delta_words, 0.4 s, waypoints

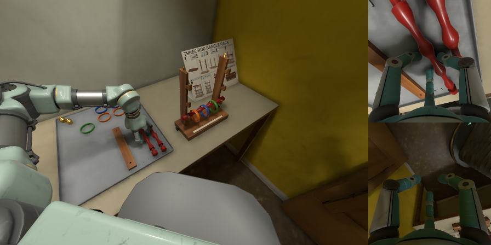R 512 411 26, 0 100 0, -92 0 39, 42, tips 0 -29 147, 25 14 146, -25 14 146. L -211 533 389, 0 100 0, 82 0 57, 37, tips 0 26 147, 23 -13 147, -23 -13 147. Base. Head 12 48. Camera 553, 0 75 67, 100 0 0

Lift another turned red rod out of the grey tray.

R right 0 tipaway 0 close 1i500500500m500500500 L right 0 close 15t500492500i493504500m508505500 B500500500 E499500
